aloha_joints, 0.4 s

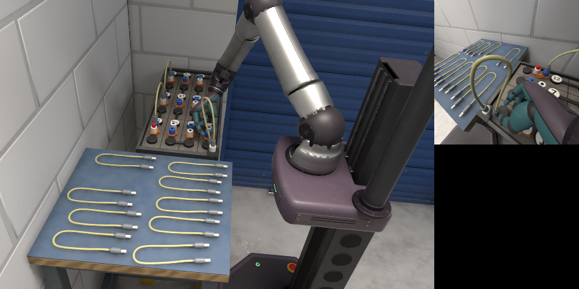R joints 52 52 -11 92 47 73 -89, 351 -260 58, -30 56 -77, 95 26 -18, 11, tips 15 28 124, 15 65 126, 6 43 74, -10 40 66, -21 39 59. Torso joints 717. Base. Camera 331 764 792, -1 -79 -61, -99 -5 9
[0.903, 0.911, -0.188, 1.601, 0.828, 1.268, -1.556, 0.11, 0.015, 0.028, 0.124, 0.015, 0.065, 0.126, 0.006, 0.043, 0.074, -0.010, 0.040, 0.066, -0.021, 0.039, 0.059, 0.717, 0.000, 0.000, 0.000]

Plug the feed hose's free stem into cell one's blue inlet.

[0.855, 0.937, -0.176, 1.625, 0.766, 1.232, -1.611, 0.11, 0.014, 0.028, 0.124, 0.015, 0.065, 0.125, 0.006, 0.043, 0.074, -0.010, 0.040, 0.066, -0.021, 0.039, 0.059, 0.717, 0.000, 0.000, 0.000]
